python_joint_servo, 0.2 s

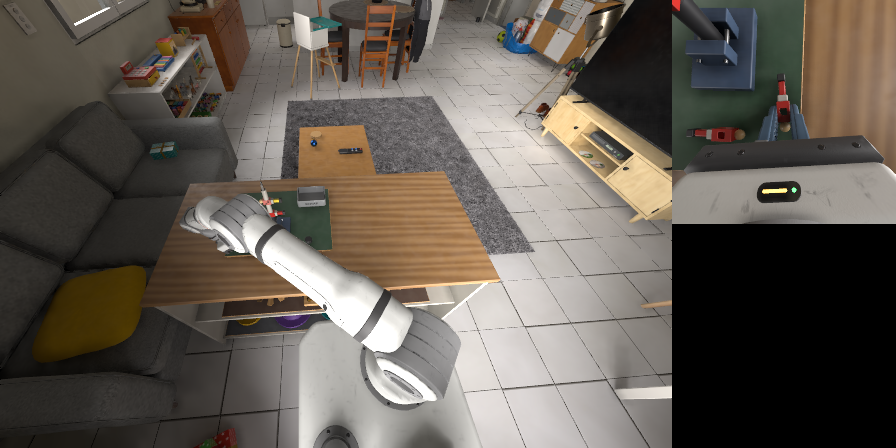R joints -51 76 54 -22 74 -35, 518 433 788, 5 -50 -86, -100 -10 0, 16. Torso joints 556. Base. Camera -2 143 1580, 60 -6 -80, -9 -100 0
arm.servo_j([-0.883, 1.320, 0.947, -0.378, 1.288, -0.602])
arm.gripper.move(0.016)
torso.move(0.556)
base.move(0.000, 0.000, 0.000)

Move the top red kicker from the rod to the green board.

arm.servo_j([-0.882, 1.328, 0.940, -0.378, 1.288, -0.603])
arm.gripper.move(0.008)
